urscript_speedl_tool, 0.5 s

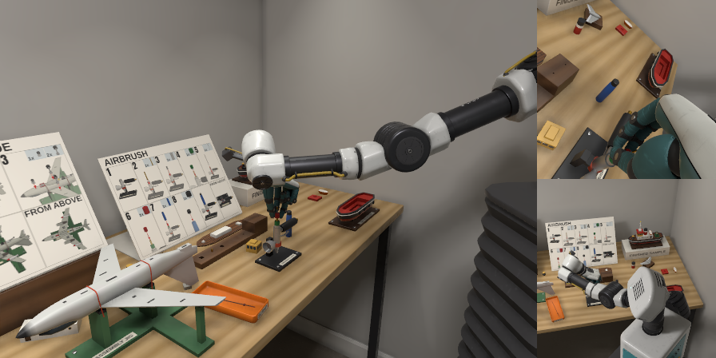R 20 401 941, 0 100 0, 53 0 85, 0, tips 22 44 123, 23 56 125, 5 56 125, -10 42 57, -21 41 52. Base. Camera 538, 0 31 95, 100 0 0

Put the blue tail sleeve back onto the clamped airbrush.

speedl(in_tool([0.000, -0.001, 0.000, 0.00, 0.00, 0.00]), a=5)
rq_move(176)
set_thumb([-0.004, -0.026, 0.002])
set_index([0.001, 0.018, 0.000])
set_middle([0.000, 0.021, 0.002])
set_ring([0.000, -0.004, 0.014])
set_little([0.001, -0.002, 0.010])
set_base([0.000, 0.000, 0.000])
